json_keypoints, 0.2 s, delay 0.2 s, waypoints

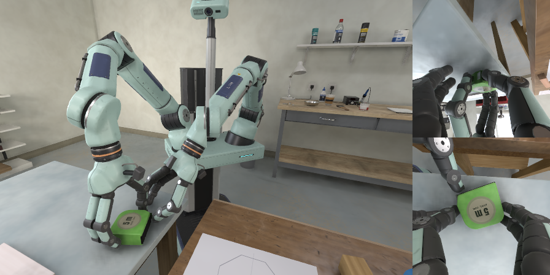R 573 -482 29, 10 10 -99, 70 -71 0, 85, tips 0 -57 176, 15 51 178, -15 51 178. L 561 -408 30, 14 -58 -80, 97 24 0, 60, tips 0 12 177, 15 -70 178, -15 -70 178. Camera 1002 -450 395, -87 36 -34, 38 92 1
{"right": {"points": [561.4, -493.1, 147.7, 536.2, -444.3, 28.9, 609.7, -518.9, 28.8], "thumb": [0.0, -56.6, 176.5], "index": [15.2, 50.5, 178.0], "middle": [-15.2, 50.6, 178.3]}, "left": {"points": [543.8, -337.7, 125.5, 600.0, -398.0, 29.5, 522.3, -417.6, 29.8], "thumb": [0.0, 12.3, 176.5], "index": [15.2, -70.3, 177.8], "middle": [-15.2, -70.3, 177.9]}}

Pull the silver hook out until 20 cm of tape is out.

{"right": {"points": [561.5, -493.1, 147.8, 541.6, -450.3, 29.0, 604.3, -512.7, 28.9], "thumb": [0.0, -47.7, 176.5], "index": [15.2, 42.8, 178.0], "middle": [-15.2, 42.9, 177.3]}, "left": {"points": [538.8, -340.7, 125.4, 590.4, -402.4, 29.7, 522.3, -419.0, 29.3], "thumb": [0.0, 8.3, 176.5], "index": [15.2, -64.3, 177.8], "middle": [-15.2, -64.3, 177.9]}}
